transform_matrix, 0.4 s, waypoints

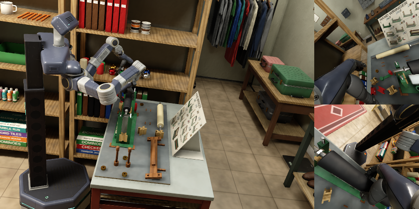R 418 -250 231, 38 6 -92, -85 43 -32, 38, tips 14 21 124, 24 73 126, 7 75 125, -10 43 56, -22 42 51. L 484 15 300, 0 0 -100, -100 0 0, 96, tips 15 12 123, 21 -106 124, 4 -106 125, -13 -107 122, -28 -104 102. Base. Camera -187 -1861 1114, 40 79 -46, 91 -38 14
right matrix: -0.376 -0.846 0.378 0.418 -0.902 0.427 0.057 -0.250 -0.209 -0.320 -0.924 0.231; gripper: 0.038; thumb: 0.014 0.021 0.124; index: 0.024 0.073 0.126; middle: 0.007 0.075 0.125; ring: -0.010 0.043 0.056; little: -0.022 0.042 0.051
left matrix: 0.000 -1.000 -0.002 0.484 -1.000 0.000 0.003 0.015 -0.003 0.002 -1.000 0.300; gripper: 0.096; thumb: 0.015 0.012 0.123; index: 0.021 -0.106 0.124; middle: 0.004 -0.106 0.125; ring: -0.013 -0.107 0.122; little: -0.028 -0.104 0.102
base: 0.000 0.000 0.000

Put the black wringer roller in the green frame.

right matrix: -0.369 -0.850 0.376 0.418 -0.906 0.420 0.061 -0.250 -0.210 -0.318 -0.924 0.156; gripper: 0.024; thumb: 0.018 0.066 0.104; index: 0.021 0.047 0.118; middle: 0.005 0.050 0.116; little: -0.021 0.041 0.051
left matrix: 0.000 -1.000 -0.001 0.484 -1.000 0.000 0.002 0.015 -0.002 0.001 -1.000 0.300
